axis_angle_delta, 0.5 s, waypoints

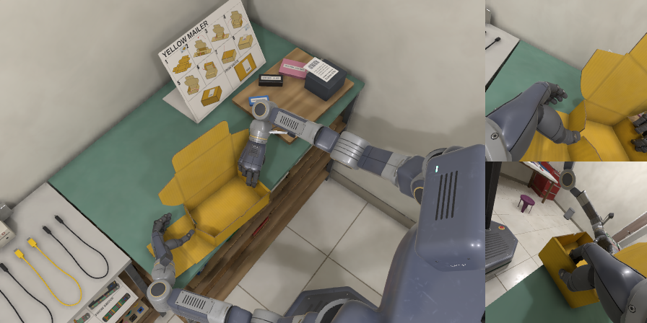R 550 -132 829, -7 21 -98, -35 91 22, 1, tips 22 48 120, 22 67 125, 6 60 122, -10 43 56, -22 42 51. L 627 148 841, 7 -94 -33, -100 -7 0, 76, tips 15 -2 124, 21 -92 125, 5 -93 125, -12 -93 121, -28 -94 107. Base. Camera 148 424 2039, 33 -41 -85, -78 -63 0

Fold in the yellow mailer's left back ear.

right position: -0.2 -0.1 -1.2; rotation: -0.95 0.27 0.14 0.9; gripper: 0.0; thumb: -0.1 2.8 -1.8; index: -0.1 -2.4 -0.8; middle: -0.1 -1.2 -0.6; ring: 0.0 -0.1 -0.1; little: 0.0 -0.1 0.0
left position: 3.8 -1.9 -1.0; rotation: -0.03 0.02 -1.00 2.1; gripper: 7.6; thumb: 0.0 0.1 -0.1; index: 0.0 0.1 0.0; middle: 0.0 0.0 0.0; ring: 0.0 0.0 0.0; little: 0.0 0.0 0.0
base: 0.0 0.0 0.0
